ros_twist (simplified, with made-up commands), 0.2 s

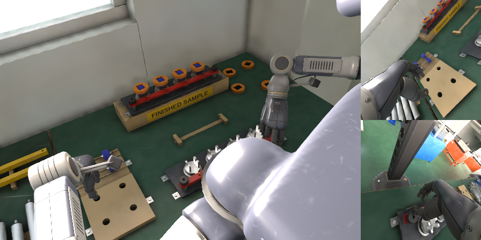R 343 -163 60, -1 0 -100, -70 72 0, 26, tips 17 30 123, 24 71 125, 6 71 125, -10 41 66, -21 39 59. L 423 402 153, 1 0 -100, -96 28 0, 33, tips 16 -23 124, 23 -71 125, 6 -71 125, -10 -40 66, -21 -39 60. Base. Camera -83 385 760, 66 -33 -68, -51 -86 -8

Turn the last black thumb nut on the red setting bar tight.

right_twist: {linear: {x: 0.064, y: -0.005, z: 0.001}, angular: {x: 0.00, y: 0.00, z: 0.00}}
right_gripper: {position: 0.029}
right_thumb: {thumb_x: -0.008, thumb_y: -0.005, thumb_z: 0.002}
right_index: {index_x: 0.000, index_y: 0.000, index_z: 0.000}
right_middle: {middle_x: 0.000, middle_y: 0.000, middle_z: 0.000}
right_ring: {ring_x: 0.000, ring_y: 0.000, ring_z: 0.000}
right_little: {little_x: 0.000, little_y: 0.000, little_z: 0.000}
left_twist: {linear: {x: 0.001, y: 0.002, z: -0.001}, angular: {x: 0.00, y: 0.00, z: 0.00}}
left_gripper: {position: 0.033}
left_thumb: {thumb_x: 0.000, thumb_y: 0.000, thumb_z: 0.000}
left_index: {index_x: 0.000, index_y: 0.000, index_z: 0.000}
left_middle: {middle_x: 0.000, middle_y: 0.000, middle_z: 0.000}
left_ring: {ring_x: 0.000, ring_y: 0.000, ring_z: 0.000}
left_little: {little_x: 0.000, little_y: 0.000, little_z: 0.000}
cmd_vel: {linear: {x: 0.000, y: 0.000}, angular: {z: 0.00}}
